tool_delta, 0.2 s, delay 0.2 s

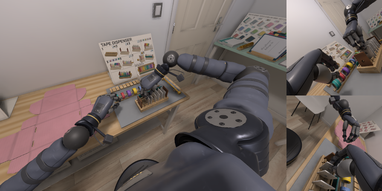R 25 406 354, -9 100 2, -87 -7 -48, 0, tips 15 41 124, 24 54 126, 7 54 125, -10 43 56, -22 42 51. L -132 394 300, 26 70 66, -24 71 -66, 5, tips 15 -36 125, 21 -57 125, 4 -57 126, -13 -58 122, -28 -59 109. Base. Head -34 49. Camera 514, 0 75 66, 100 0 0

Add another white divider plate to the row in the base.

R494499508498508501501t502516494i498490496m499492497r500500500l500500500 L500500500500500500499t500500500i500500500m500501499r500499500l500500500 B500500500 E500500
